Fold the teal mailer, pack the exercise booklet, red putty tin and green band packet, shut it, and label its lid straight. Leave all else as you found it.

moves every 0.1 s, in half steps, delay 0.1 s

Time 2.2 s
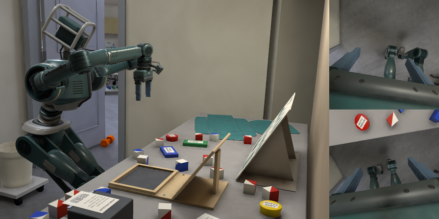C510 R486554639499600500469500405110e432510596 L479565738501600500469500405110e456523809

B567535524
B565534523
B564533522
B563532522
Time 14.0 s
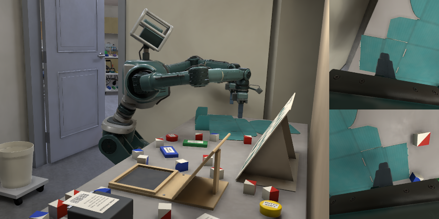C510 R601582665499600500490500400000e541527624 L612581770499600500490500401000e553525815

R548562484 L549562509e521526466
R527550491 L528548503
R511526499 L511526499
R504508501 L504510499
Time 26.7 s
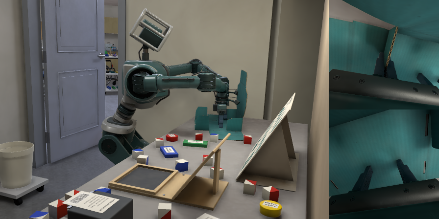C510 R581603713500600500490500400057e550534647 L595600749515599498490500400003e553527815

R497466497500500494496 L506526500
R494426498500500492500 L504518501
R489404495498500491496
R471406484498500493500
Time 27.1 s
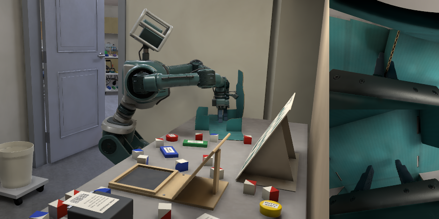C510 R580590712505600500490500400049e549526644 L596601749515599498490500401003e554528815

R450422472500500494496
R429454456500500494500
R417482447500500492496e464472432
R411500445498500493500e462478432
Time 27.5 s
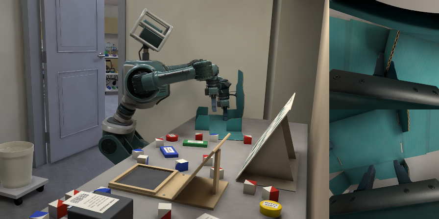C510 R566579704512599499490500400041e543518632 L596601749515599498490500401002e554528815

R413504446498500493496
R429504454500500494500
R453504469499500496497
R475504485499500498500
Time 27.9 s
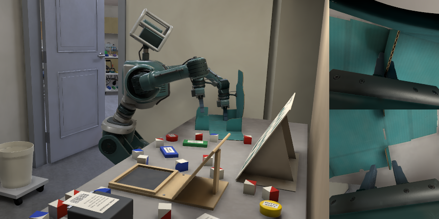C510 R551579695517598499490501400034e536516622 L596601749515599498490500401002e554528815

hold
hold
hold
hold
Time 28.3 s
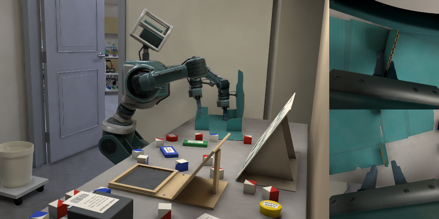C510 R550579694518598498490500400034e536516621 L596601749515599498490500401002e554528815

hold
R504502499
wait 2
R502502501
hold
R502504501 L502516501501500502490
R501518498500502500500
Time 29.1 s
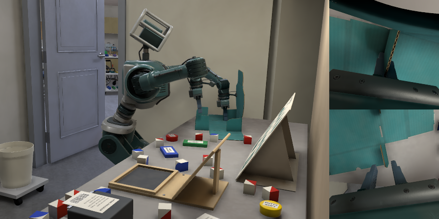C510 R550580694518598498490500400034e536516621 L596601749515599498490500401002e554528815

R499536496500504500500
R500546494
R501544496500502500466
R502534499
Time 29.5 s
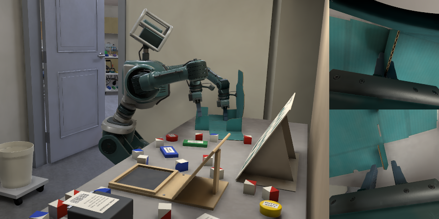C510 R550587693518598498489500401034e537520621 L596601749514599498490500400002e554528815

R502524501
R502512499
R501504496
R502502494
